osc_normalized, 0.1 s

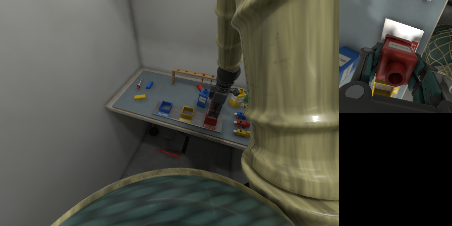R 529 -356 117, -1 0 -100, -84 54 1, 55. Camera 126 -18 642, 63 -14 -76, -22 -97 0

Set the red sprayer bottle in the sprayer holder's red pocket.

[-0.002, 0.002, -0.013, 0.000, 0.000, 0.000, 0.19]
